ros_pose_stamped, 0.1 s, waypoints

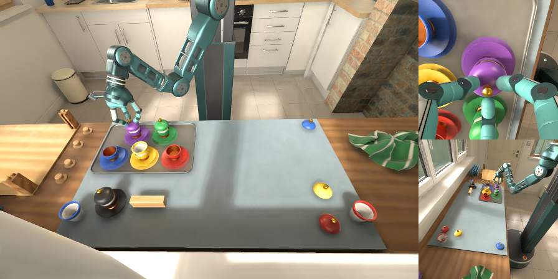R 384 -348 118, 0 0 -100, -89 45 0, 26, tips 0 -22 152, 18 11 152, -18 11 152. Base. Camera 947 -1 628, -66 -3 -75, -1 100 -4
pose: {position: {x: 0.3838, y: -0.3483, z: 0.1183}, orientation: {x: 0.525, y: -0.851, z: 0.002, w: 0.000}}
gripper: {position: 0.0260}
thumb: {thumb_x: 0.0000, thumb_y: -0.0216, thumb_z: 0.1525}
index: {index_x: 0.0184, index_y: 0.0106, index_z: 0.1522}
middle: {middle_x: -0.0183, middle_y: 0.0106, middle_z: 0.1523}
base: {forward: 0.0000, left: 0.0000, turn_left: 0.000}

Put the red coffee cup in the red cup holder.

pose: {position: {x: 0.3848, y: -0.3474, z: 0.1392}, orientation: {x: 0.528, y: -0.849, z: -0.001, w: 0.000}}
gripper: {position: 0.0258}
thumb: {thumb_x: 0.0000, thumb_y: -0.0217, thumb_z: 0.1527}
index: {index_x: 0.0185, index_y: 0.0108, index_z: 0.1521}
middle: {middle_x: -0.0177, middle_y: 0.0099, middle_z: 0.1518}
base: {forward: 0.0002, left: 0.0000, turn_left: 0.000}
